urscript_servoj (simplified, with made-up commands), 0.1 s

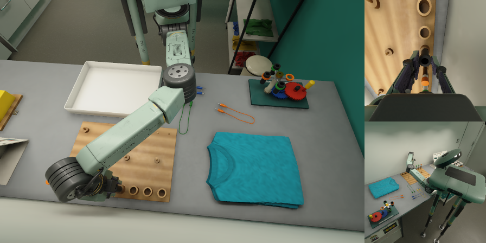R joints 8 104 95 57 76 93 50, 751 -394 101, -1 0 -100, 91 -42 0, 27. Torso joints 619. Base. Camera 875 -183 720, -42 14 -90, 33 95 0
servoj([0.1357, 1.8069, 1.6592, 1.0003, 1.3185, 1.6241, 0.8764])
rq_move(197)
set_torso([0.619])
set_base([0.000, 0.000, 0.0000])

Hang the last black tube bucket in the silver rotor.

servoj([0.1442, 1.8276, 1.6484, 0.9781, 1.3090, 1.6506, 0.8860])
rq_move(255)
set_base([0.000, 0.000, 0.0001])
